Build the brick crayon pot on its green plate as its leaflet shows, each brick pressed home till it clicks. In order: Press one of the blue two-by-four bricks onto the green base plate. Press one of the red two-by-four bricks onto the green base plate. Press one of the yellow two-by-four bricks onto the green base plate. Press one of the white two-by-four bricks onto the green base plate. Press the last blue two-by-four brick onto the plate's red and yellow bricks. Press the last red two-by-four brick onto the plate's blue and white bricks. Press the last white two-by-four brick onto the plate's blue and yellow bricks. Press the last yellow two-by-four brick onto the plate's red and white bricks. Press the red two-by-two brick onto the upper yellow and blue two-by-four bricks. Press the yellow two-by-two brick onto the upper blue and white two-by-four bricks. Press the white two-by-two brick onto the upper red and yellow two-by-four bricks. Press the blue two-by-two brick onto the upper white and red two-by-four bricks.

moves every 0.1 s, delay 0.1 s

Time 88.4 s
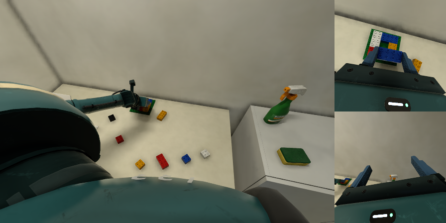C548 R610507291510508599595469493110e628558191 L466648401516573567597500477062e411578313 E533548

L500509502500501500500
L500503500
hold
L499501500
hold
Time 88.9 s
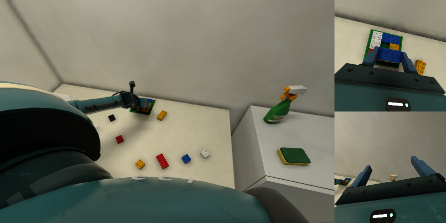C548 R610507291510508599595469493110e628558192 L466651402517573567597500476062e412579314 E533548

hold
hold
L500503500500499500500
L500507501
L500509501500499500500
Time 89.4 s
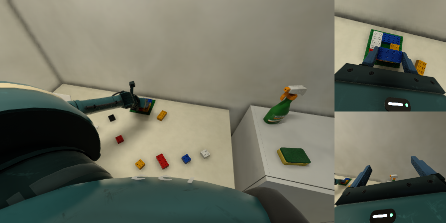C548 R610507291510508599595469493110e628558192 L466652403516573567597500476062e413580314 E533548

L500508501
L500506500
L500506500
L500510500499500500500
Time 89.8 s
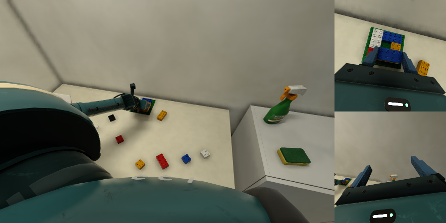C548 R610507291510508599595469493110e628558191 L466655403516572567597500477062e415582314 E533548

L499515499497500501500
L499520499495500501500
L499522499494500501500
L499522498
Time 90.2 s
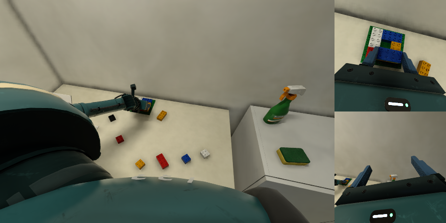C548 R610507291510507599595469493110e627558193 L466656405516573566597500477062e416582316 E533548

hold
L499522497498500500500
L499520497500500500500
L499513497500500500500
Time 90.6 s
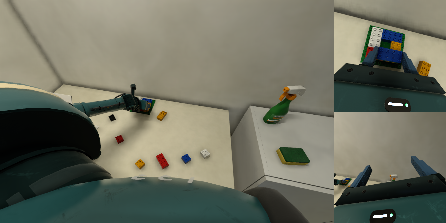C548 R610507291510507599595469493110e627558193 L466656405516572567597500477062e416583315 E533548

L499506497
L499504497
hold
hold
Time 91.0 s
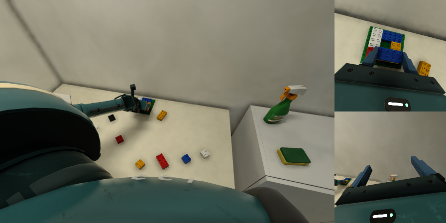C548 R610507291510508599595469493110e628558192 L466656403516572568597500477062e415582314 E533548

hold
L499503498499500500514
L499502499
L499501499500499500500
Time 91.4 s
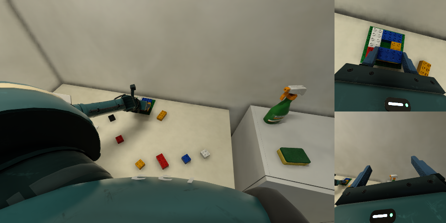C548 R610507291510508599595469493110e627558192 L466656403517572568597500477068e415582314 E533548

hold
hold
hold
hold
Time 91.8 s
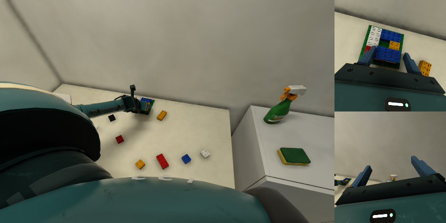C548 R610507291510508599595469493110e628558192 L466656403516572568597500478076e415583313 E533548

hold
L500490499500501500511
L501478497500502500500
L503467488500504500500e480481498
L507463477501507500500
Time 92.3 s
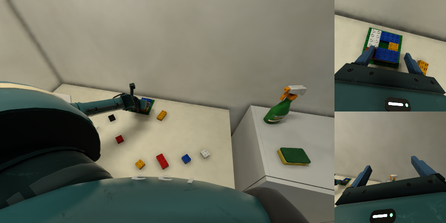C548 R610507291510508599595469493110e628558191 L466650402517572568597500476087e410578313 E533548

L511469463502512500500
L515480453502516499500
L518490446501517499500
L519495444501517499500
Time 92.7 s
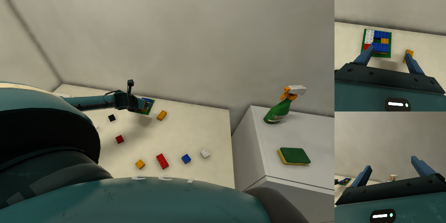C548 R610507291510508599595469493110e628558192 L471639386530570565591500459087e399566309 E533548

L520500443501517499500
L521503443501517499500
L522507443500516500500
L522509444499516500500
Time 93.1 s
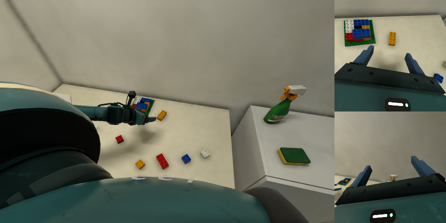C548 R610507291510508599595469493110e628558192 L480639362545568558579500438087e395562306 E533548

L522511446499515500500
L523512446499514501500
L524512446499514501500
L523511448499513501500
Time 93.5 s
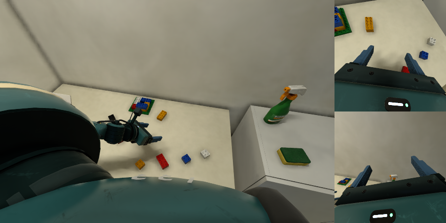C548 R610507291510508599595469493110e628558192 L489643340555569546564500424087e395568302 E533548

L520512455499511501500
L516513465499509501500e505521488
L510515478499506500500e504517490
L505514488
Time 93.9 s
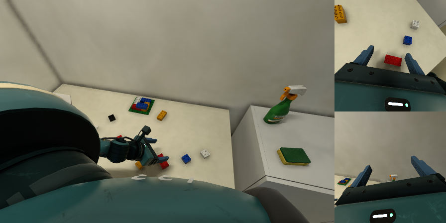C548 R610507291510508599595469493110e628558192 L497648323560571537552500415087e397576298 E533548

L502509495500501500500
L501504499
hold
hold
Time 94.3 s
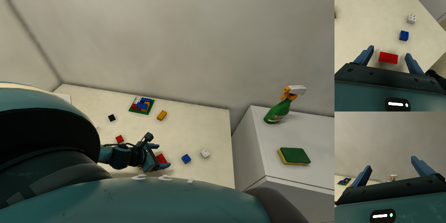C548 R610507291510508599595469493110e628558192 L498651321561571536551500414087e398577297 E533548

L499500500
hold
hold
hold
L501506499
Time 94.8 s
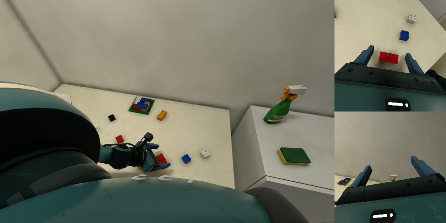C548 R610507291510508599595469493110e628558192 L498651321561571536551500414087e398577297 E533548

L501513498
L501519498
L500522498
L500518499
